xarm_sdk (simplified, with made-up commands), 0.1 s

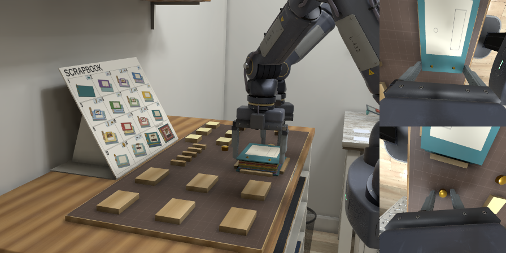R 399 -181 29, 0 0 -100, 94 34 0, 38. L 393 53 55, 0 0 -100, -100 -1 0, 106. Base. Camera 190 1128 374, 33 -92 -22, -94 -34 1
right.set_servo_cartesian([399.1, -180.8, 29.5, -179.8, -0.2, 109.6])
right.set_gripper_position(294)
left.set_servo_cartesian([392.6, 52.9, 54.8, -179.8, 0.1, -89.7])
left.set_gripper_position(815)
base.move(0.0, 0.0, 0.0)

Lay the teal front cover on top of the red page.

right.set_servo_cartesian([399.0, -181.1, 27.8, -179.9, -0.2, 109.6])
right.set_gripper_position(101)
left.set_servo_cartesian([392.3, 53.3, 52.3, -179.8, -0.1, -89.6])
left.set_gripper_position(850)
